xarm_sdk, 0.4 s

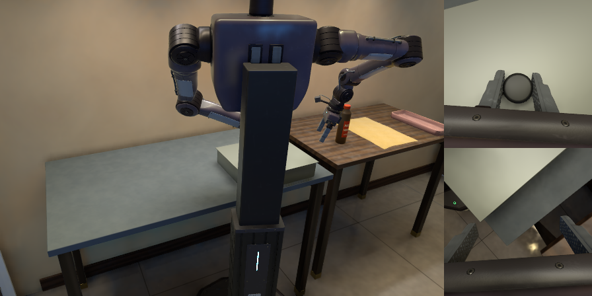R 366 -388 1001, 8 30 -95, 97 -26 0, 110. L 380 -138 921, 61 -5 -79, -8 -100 0, 35. Base. Camera -1000 218 1630, 89 -10 -45, -10 -99 2
right.set_servo_cartesian([366.0, -387.7, 1000.8, 179.9, -17.9, 75.2])
right.set_gripper_position(850)
left.set_servo_cartesian([379.7, -137.6, 920.9, -180.0, -38.0, -4.6])
left.set_gripper_position(271)
base.move(0.0, 0.0, 0.0)

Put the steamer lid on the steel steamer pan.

right.set_servo_cartesian([366.1, -388.0, 1001.0, 179.9, -17.9, 75.2])
left.set_servo_cartesian([379.5, -136.7, 929.1, -179.9, -37.9, -4.5])
left.set_gripper_position(541)
